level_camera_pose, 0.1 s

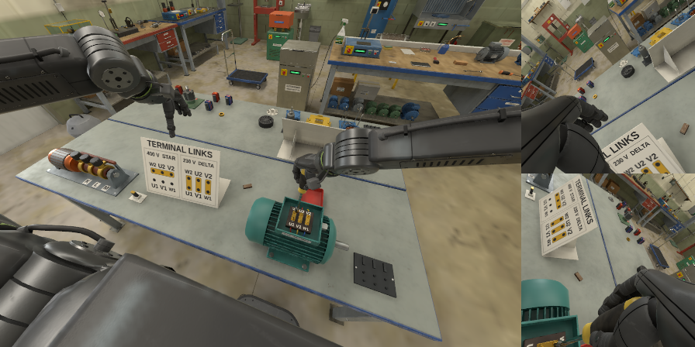R 117 390 294, 4 100 -4, -47 6 88, 20, tips 13 22 104, 18 51 105, 4 59 104, -10 51 101, -23 53 92. L -220 274 412, 0 100 0, -12 0 -99, 81, tips 13 10 103, 18 -89 104, 3 -90 105, -11 -90 102, -24 -88 86. Base. Camera 802, 0 77 64, 100 0 0
R529598324504600496453506588020t500500500i500500500m500500500r500500500l500500500 L445569353500600500488500401081t500500500i500500500m500500500r500500500l500500500 B500500500

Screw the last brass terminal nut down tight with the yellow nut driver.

R530597323504600499418504557006t500524491i499488496m500491497r500498500
